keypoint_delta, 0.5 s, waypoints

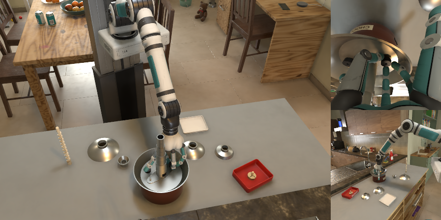R 22 985 766, 4 96 -27, 70 -22 -68, 27, tips 0 -21 146, 113 -37 129, 13 18 146, -13 18 147, -109 -35 132. Base. Camera 1096, 0 67 74, 100 0 0

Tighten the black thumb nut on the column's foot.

R522501495478494500442507518t500512495i495502504m493491496r506490495l501500501 B500500500
